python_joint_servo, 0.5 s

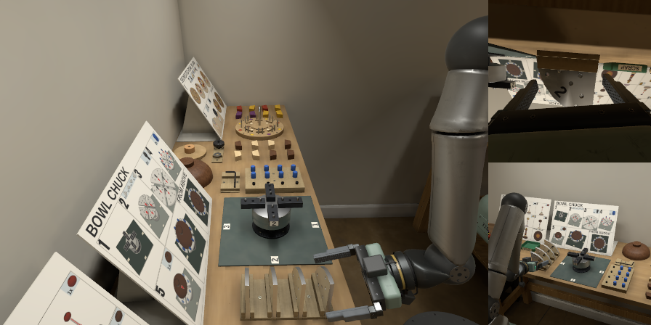R joints -7 50 20 132 26 -78 156, 566 141 46, 95 -4 -31, -1 99 -16, 110. Torso joints 498. Base. Camera 715 541 556, 1 -87 -50, -100 0 -2
arm.servo_j([-0.121, 0.868, 0.345, 2.302, 0.458, -1.363, 2.727])
arm.gripper.move(0.110)
torso.move(0.498)
base.move(0.000, 0.000, 0.000)

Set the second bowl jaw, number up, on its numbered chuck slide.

arm.gripper.move(0.072)
